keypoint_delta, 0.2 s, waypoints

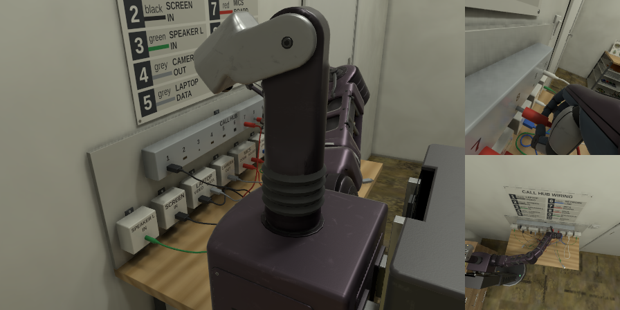R 89 366 1100, -35 91 20, 53 2 85, 2, tips 14 29 90, 15 50 91, 5 37 53, -9 35 47, -18 35 43. Base. Camera 1422, -2 40 92, 100 5 0

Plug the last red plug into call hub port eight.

R488500505503499505499499497t505521486i505479485m500500500r500500500l500500500 B500500500
